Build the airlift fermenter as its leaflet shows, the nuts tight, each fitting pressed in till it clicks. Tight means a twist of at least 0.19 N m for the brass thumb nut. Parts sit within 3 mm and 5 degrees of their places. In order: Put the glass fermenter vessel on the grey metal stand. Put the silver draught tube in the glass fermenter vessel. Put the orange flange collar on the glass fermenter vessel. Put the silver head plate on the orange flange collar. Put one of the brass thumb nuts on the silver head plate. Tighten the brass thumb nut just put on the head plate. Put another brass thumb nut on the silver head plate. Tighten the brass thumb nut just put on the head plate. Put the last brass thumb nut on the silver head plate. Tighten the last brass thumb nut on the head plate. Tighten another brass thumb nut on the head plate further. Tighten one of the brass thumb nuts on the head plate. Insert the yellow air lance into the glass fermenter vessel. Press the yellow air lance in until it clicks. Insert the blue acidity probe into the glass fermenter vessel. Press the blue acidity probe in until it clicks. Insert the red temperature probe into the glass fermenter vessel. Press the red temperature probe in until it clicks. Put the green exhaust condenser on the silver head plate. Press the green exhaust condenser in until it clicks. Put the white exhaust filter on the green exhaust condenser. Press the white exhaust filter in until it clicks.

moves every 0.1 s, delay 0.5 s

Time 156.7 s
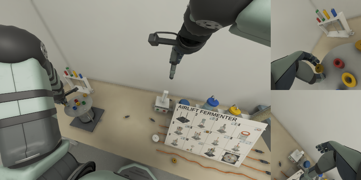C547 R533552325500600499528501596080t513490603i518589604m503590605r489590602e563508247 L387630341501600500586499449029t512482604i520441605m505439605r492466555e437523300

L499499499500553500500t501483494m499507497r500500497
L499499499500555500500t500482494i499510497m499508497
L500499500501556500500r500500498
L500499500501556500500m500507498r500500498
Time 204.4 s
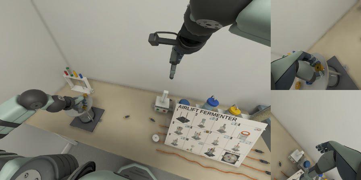C547 R533551325500600499528501596080t513490603i518589604m503590605r489590602e563508247 L420627331500600499498499400018t513477604i520446605m506446605r492464547e376577260

L501503498
L501498498
hold
hold
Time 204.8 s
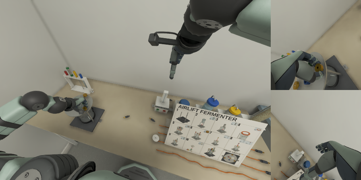C547 R533551325500600499528501596080t513490603i518589604m503590605r489590602e564508247 L421629331500600499498499400018t512477604i520446605m506446605r492464547e376577260

hold
hold
hold
L502499498500513500500
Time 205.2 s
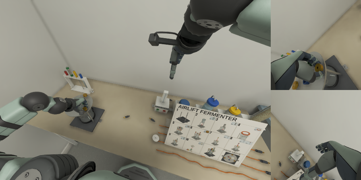C547 R533551325500600499528501596080t513490603i518589604m503590605r489590602e564508247 L420630331500600499498499400018t512476604i520446605m506446605r492464547e376578259

L502499498500528500500t503482495i498511497m499508497
L502499498500542499500t503481494i498511496m499509496
L502499498500550500500i498512496
L501499498501555500500
L501499498500557500500
L501499498500557500500
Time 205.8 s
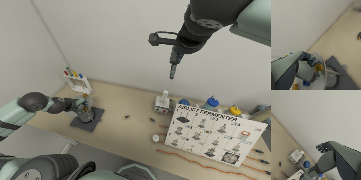C547 R533551325500600499528501596080t513490603i518589604m503590605r489590602e564508247 L420630331499600499486499401018t512476604i520446605m506446605r492464547e376578257

L501498498500552499500
L502498498500536499500
L502498498500520500500
L501498497501512500500
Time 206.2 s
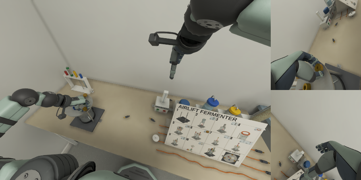C547 R533551325500600499528501596080t513490603i518589604m503590605r489590602e564508247 L420630331499600500425499434017t512476604i520445605m505446605r492464547e376579256

L501498497501509500500
L501498497500509501500
L502499497500509501500
L501499498500509501500t502483495i499510497m500507498
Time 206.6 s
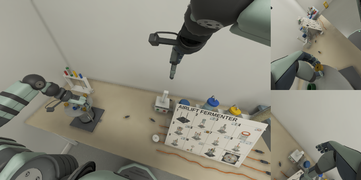C547 R533552325500600499528501596080t513490603i518589604m503590605r489590602e564508247 L420630331500600500400500491017t513476604i519446605m505447605r492464547e379575271

L501498497500506500500t501492498i500504499m500503499
Lt500499500i500499500m500499500
Lt500500499
L500499498t500500499i500499500m500499500
